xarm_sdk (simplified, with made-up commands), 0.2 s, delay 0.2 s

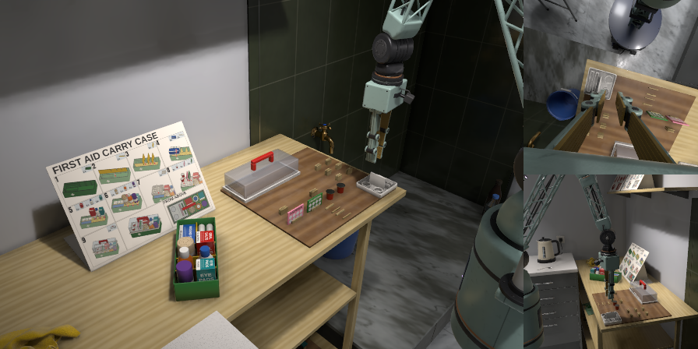R 544 -110 158, 1 3 -100, -12 99 3, 28. Camera -123 1015 847, 62 -58 -52, -69 -73 0
arm.set_servo_cartesian([544.0, -110.0, 157.6, 178.4, 0.5, -172.9])
arm.set_gripper_position(135)

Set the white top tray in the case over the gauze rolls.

arm.set_servo_cartesian([539.7, -149.3, 108.8, 180.2, 0.0, -180.5])
